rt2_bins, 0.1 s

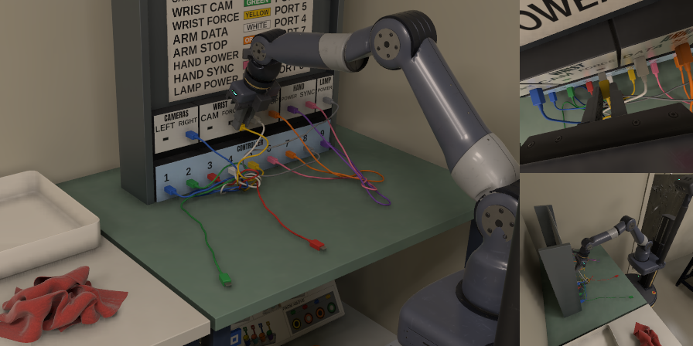R 751 64 162, 45 0 -89, -1 -100 0, 14. Base. Camera -599 1120 795, 71 -58 -40, -63 -78 2

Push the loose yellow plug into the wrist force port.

0 130 128 128 128 128 128 255 128 128 128
